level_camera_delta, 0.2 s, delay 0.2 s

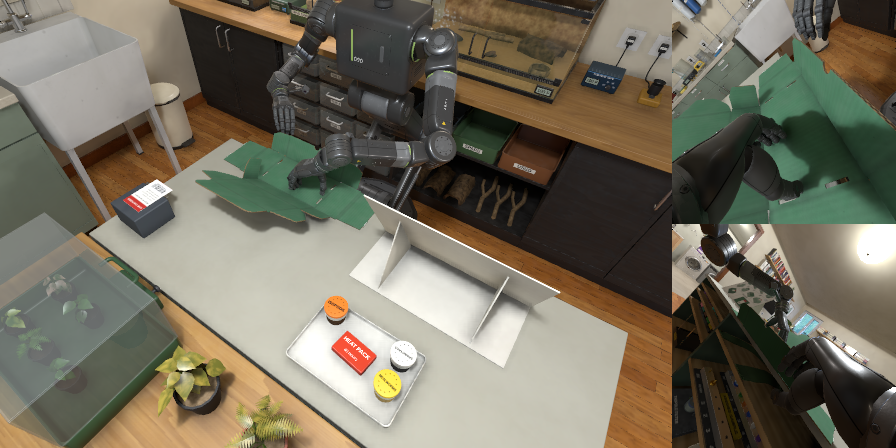R -159 830 1189, 7 74 -67, 24 -66 -71, 28, tips 15 26 125, 21 69 125, 4 68 125, -12 69 122, -28 71 109. L -73 844 912, -1 100 0, 88 1 -48, 70, tips 15 -3 124, 20 -88 126, 3 -89 125, -12 -90 121, -28 -91 109. Base. Camera 1660, 1 75 67, 100 -1 0

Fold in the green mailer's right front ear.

R498526480493505499501t500500500i500500500m500500500r500500500l500501500 L503514500500500498498t500497501i500499500m500500500r500500500l500500500 B500500500
